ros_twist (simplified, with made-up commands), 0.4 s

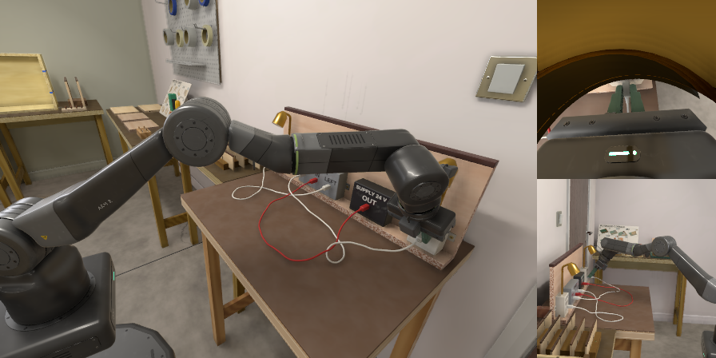R 827 -360 67, 58 7 -81, 12 -99 0, 12. Base. Camera 295 -591 425, 44 78 -44, 88 -48 3

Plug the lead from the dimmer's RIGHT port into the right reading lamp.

twist: {linear: {x: 0.004, y: 0.001, z: 0.005}, angular: {x: -0.01, y: 0.00, z: -0.01}}
gripper: {position: 0.027}
cmd_vel: {linear: {x: -0.001, y: 0.000}, angular: {z: -0.003}}
